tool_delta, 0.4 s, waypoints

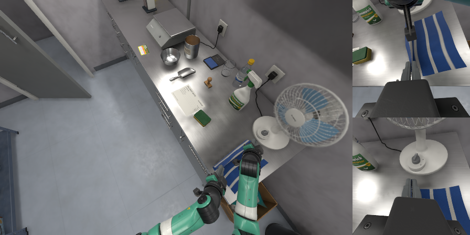R 413 681 165, 55 61 57, 54 26 -80, 2. L 220 681 32, 49 69 54, 54 25 -80, 2. Base. Head 0 66. Camera 1674, 0 91 41, 100 0 0

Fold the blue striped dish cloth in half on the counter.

R500501500500500500498 L500500499500500500498 B445466500
